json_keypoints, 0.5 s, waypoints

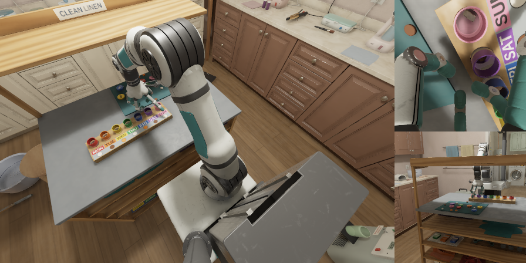R 610 70 70, 0 0 -100, -23 97 0, 33, tips 0 -24 133, 113 -37 129, 14 20 133, -14 20 133, -112 -36 130. Base. Camera -2 148 676, 43 -30 -85, -58 -82 0
{"arm": {"points": [609.9, 70.1, 190.4, 616.6, 44.2, 70.5, 604.2, 95.4, 70.3], "thumb": [0.0, -24.2, 133.1], "index": [113.1, -36.7, 128.9], "middle": [14.4, 19.8, 132.8], "ring": [-14.3, 19.6, 132.7], "little": [-111.6, -36.2, 130.0]}, "base": [0.0, 0.0, 0.000]}

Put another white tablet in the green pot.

{"arm": {"points": [731.2, -93.8, 147.5, 732.0, -119.3, 27.4, 730.1, -67.0, 27.7], "index": [112.9, -36.5, 129.4], "middle": [15.2, 20.6, 132.8], "ring": [-13.9, 19.3, 132.8], "little": [-112.9, -36.9, 128.8]}}
